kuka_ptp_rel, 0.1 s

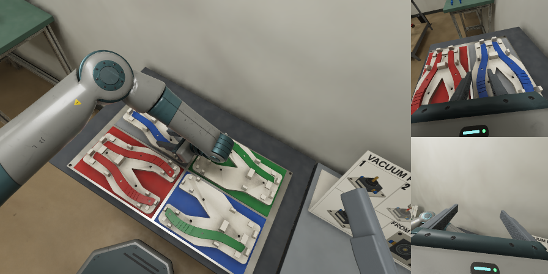R joints 70 60 8 138 -94 86 52, 457 -305 569, 87 50 -7, 47 -85 -24, 128. L joints 100 -2 -127 84 95 -102 -14, 601 122 48, 4 75 -66, 100 -6 -1, 48. Torso joints 721. Base. Camera 290 -113 803, 46 14 -88, 49 -86 13

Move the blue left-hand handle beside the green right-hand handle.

R: PTP_REL {A1 0.05, A2 0.00, A3 -0.03, A4 0.00, A5 0.00, A6 0.01, A7 0.02}
L: PTP_REL {A1 -0.74, A2 -0.23, A3 -0.41, A4 -0.38, A5 -0.61, A6 0.38, A7 0.48}
